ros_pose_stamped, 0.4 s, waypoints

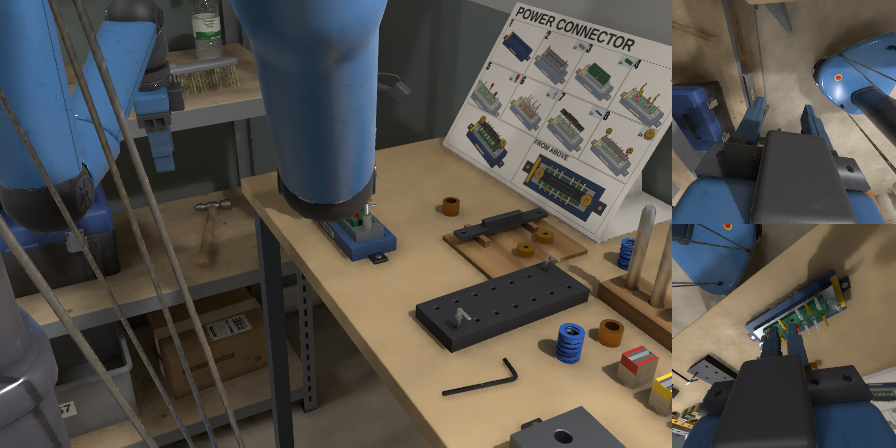R 458 122 103, 0 1 -100, 69 73 1, 14. L 324 383 105, 9 6 -99, -56 -82 -10, 54. Base. Camera -201 -511 545, 62 60 -50, 69 -72 -2
right_pose: {position: {x: 0.4580, y: 0.1222, z: 0.1026}, orientation: {x: 0.369, y: 0.929, z: 0.003, w: 0.001}}
right_gripper: {position: 0.0136}
left_pose: {position: {x: 0.3240, y: 0.3832, z: 0.1052}, orientation: {x: -0.954, y: 0.296, z: -0.034, w: 0.042}}
left_gripper: {position: 0.0537}
base: {forward: 0.0000, left: 0.0000, turn_left: 0.000}

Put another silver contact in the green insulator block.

right_pose: {position: {x: 0.4385, y: 0.0635, z: 0.1033}, orientation: {x: 0.718, y: 0.696, z: 0.005, w: -0.001}}
left_pose: {position: {x: 0.3246, y: 0.3827, z: 0.1051}, orientation: {x: -0.954, y: 0.296, z: -0.034, w: 0.043}}
base: {forward: 0.0004, left: 0.0000, turn_left: 0.000}
